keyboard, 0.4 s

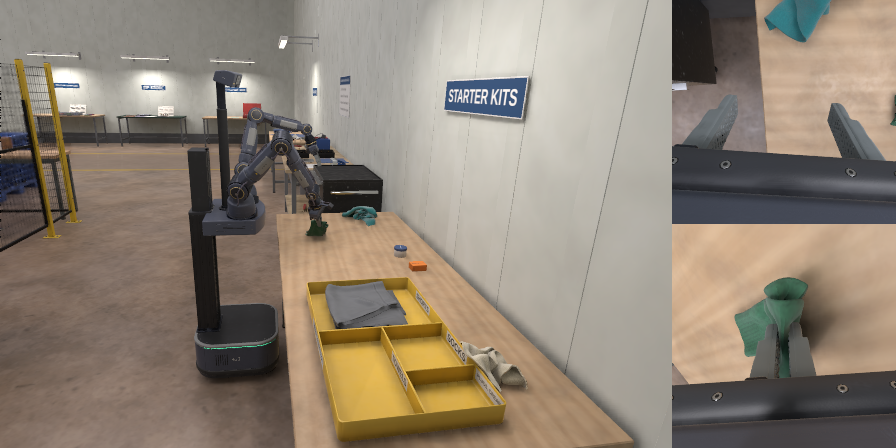R -71 680 2163, 15 88 44, -29 47 -84, 8. L -95 429 2634, 37 93 1, 2 0 -100, 84. Base. Camera 1594, 1 30 95, 100 -2 0

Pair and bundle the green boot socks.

R> a3 f28 s38 i5 l2 x2
